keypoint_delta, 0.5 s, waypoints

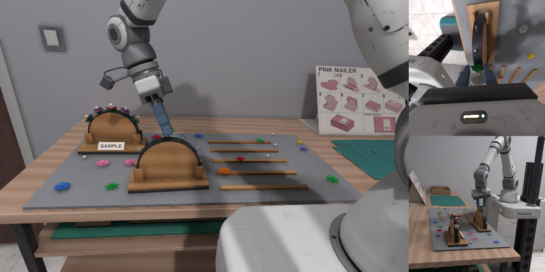R -77 208 493, 38 91 -17, -11 23 97, 32. Base. Camera 367, 2 41 91, 100 -5 0

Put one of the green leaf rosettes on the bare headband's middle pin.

R500502500500501504501499496 B500500500
